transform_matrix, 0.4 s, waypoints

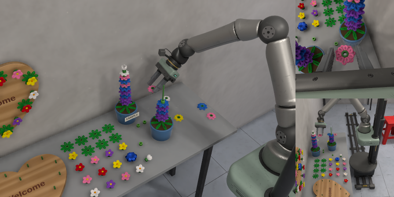R 567 262 176, 11 70 -71, 99 -15 0, 44. Camera -311 879 1050, 62 -42 -66, -55 -83 1
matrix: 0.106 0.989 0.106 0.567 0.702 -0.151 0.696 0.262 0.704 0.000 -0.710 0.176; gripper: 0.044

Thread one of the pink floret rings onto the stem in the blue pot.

matrix: -0.042 0.998 -0.038 0.517 0.707 0.056 0.705 0.274 0.706 0.003 -0.708 0.268; gripper: 0.039
